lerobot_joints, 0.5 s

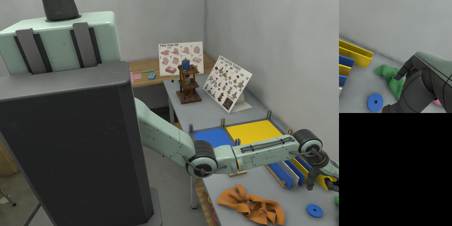R joints 98 40 62 -6 -66 9, -28 -747 150, 0 1 -100, -29 -96 -1, 46, tips 19 12 149, 19 101 150, 8 52 90, -13 48 80. Torso joints 677. Base. Camera -486 -126 885, 83 -12 -54, -18 -98 -7
{"j1.pos": 98.3, "j2.pos": 39.9, "j3.pos": 62.4, "j4.pos": -5.8, "j5.pos": -66.1, "j6.pos": 9.5, "grip.pos": 40, "thumb_x.pos": 19.0, "thumb_y.pos": 11.7, "thumb_z.pos": 148.8, "index_x.pos": 19.4, "index_y.pos": 101.4, "index_z.pos": 150.4, "middle_x.pos": 8.2, "middle_y.pos": 52.1, "middle_z.pos": 89.7, "ring_x.pos": -13.5, "ring_y.pos": 48.2, "ring_z.pos": 79.5, "t1.pos": 676.6, "forward.pos": 0.0, "left.pos": 0.0, "turn_left.pos": 0.0}

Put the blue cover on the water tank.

{"j1.pos": 98.3, "j2.pos": 40.2, "j3.pos": 63.4, "j4.pos": -5.7, "j5.pos": -67.4, "j6.pos": 9.3, "grip.pos": 40, "thumb_x.pos": 19.2, "thumb_y.pos": 11.4, "thumb_z.pos": 148.8, "index_x.pos": 19.5, "index_y.pos": 100.9, "index_z.pos": 150.4, "middle_x.pos": 8.1, "middle_y.pos": 52.0, "middle_z.pos": 89.2, "ring_x.pos": -13.5, "ring_y.pos": 48.2, "ring_z.pos": 78.8, "t1.pos": 622.1, "forward.pos": -0.1, "left.pos": 0.0, "turn_left.pos": 0.0}
